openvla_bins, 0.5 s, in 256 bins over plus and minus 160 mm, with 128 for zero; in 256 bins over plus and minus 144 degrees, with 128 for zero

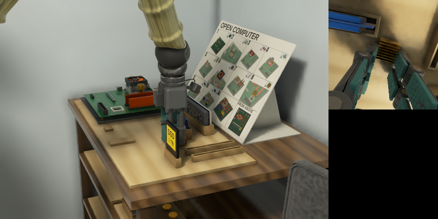R 23 72 1272, 1 94 35, 26 33 -91, 27. Camera 544, -1 -94 -35

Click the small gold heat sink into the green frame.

120 118 121 128 128 128 0
